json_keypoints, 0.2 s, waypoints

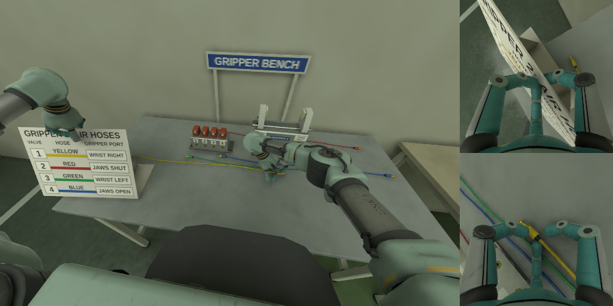R 575 -148 13, 0 -57 -82, 0 82 -57, 26, tips 0 -21 132, 19 11 133, -17 11 132. L 459 681 241, 6 47 -88, 100 -2 6, 3, tips 0 17 134, 5 -2 131, -6 -3 131. Base. Camera 105 15 625, 68 10 -73, 15 -99 0
{"right": {"points": [574.4, -78.7, 111.1, 574.9, -166.5, 26.1, 574.8, -128.7, -0.4], "thumb": [0.0, -21.4, 132.2], "index": [18.8, 10.6, 132.9], "middle": [-17.3, 10.6, 132.2]}, "left": {"points": [451.9, 625.0, 346.7, 471.0, 680.7, 241.5, 447.7, 681.3, 240.2], "thumb": [0.0, 17.0, 133.7], "index": [4.7, -2.3, 131.4], "middle": [-5.8, -3.3, 131.1]}, "base": [0.0, 0.0, 0.000]}

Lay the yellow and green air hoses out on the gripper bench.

{"right": {"points": [580.4, -78.9, 106.5, 580.1, -167.3, 21.9, 580.3, -128.6, -5.3], "index": [19.5, 11.4, 132.8], "middle": [-18.5, 12.5, 133.1]}, "left": {"points": [451.8, 625.1, 346.6, 469.6, 680.8, 241.4, 449.7, 681.3, 240.1], "thumb": [0.0, 6.0, 126.3], "index": [-8.3, 5.6, 120.4], "middle": [6.2, 3.2, 121.5]}}
